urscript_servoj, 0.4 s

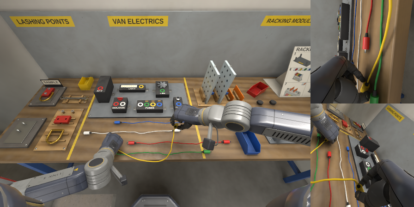R joints 63 93 -107 124 72 -25 9, 402 -90 142, 17 15 -97, 51 83 22, 2, tips 15 36 125, 15 62 127, 7 45 63, -10 43 57, -22 42 51. L joints 77 54 -139 126 -20 -76 37, 375 213 13, 33 54 -78, -86 52 -1, 11, tips 14 -28 125, 15 -65 126, 6 -44 74, -10 -40 66, -22 -39 59. Torso joints 555. Base. Head 0 49. Camera 110 -1 614, 66 0 -75, 0 -100 0
servoj([1.1064, 1.6279, -1.8619, 2.1588, 1.2620, -0.4392, 0.1643]) # right
rq_move(249) # right
set_thumb([0.015, 0.036, 0.125]) # right
set_index([0.015, 0.062, 0.127]) # right
set_middle([0.007, 0.045, 0.063]) # right
set_ring([-0.010, 0.043, 0.057]) # right
set_little([-0.022, 0.042, 0.051]) # right
servoj([1.3386, 0.9366, -2.4231, 2.1941, -0.3573, -1.3312, 0.6441]) # left
rq_move(226) # left
set_thumb([0.014, -0.028, 0.125]) # left
set_index([0.015, -0.065, 0.126]) # left
set_middle([0.006, -0.044, 0.074]) # left
set_ring([-0.010, -0.040, 0.066]) # left
set_little([-0.022, -0.039, 0.059]) # left
set_torso([0.555])
set_base([0.000, 0.000, 0.0000])
set_head([-0.0001, 0.8484])

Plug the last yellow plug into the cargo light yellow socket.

servoj([1.1051, 1.6294, -1.8599, 2.1588, 1.2635, -0.4405, 0.1655]) # right
rq_move(255) # right
set_thumb([0.016, 0.047, 0.121]) # right
set_index([0.017, 0.051, 0.124]) # right
set_middle([0.006, 0.045, 0.063]) # right
servoj([1.3396, 0.9388, -2.4244, 2.1877, -0.3509, -1.3229, 0.6456]) # left
rq_move(255) # left
set_thumb([0.015, -0.036, 0.125]) # left
set_index([0.016, -0.055, 0.126]) # left
set_middle([0.006, -0.044, 0.075]) # left
set_little([-0.021, -0.039, 0.059]) # left
set_head([0.0010, 0.8482])
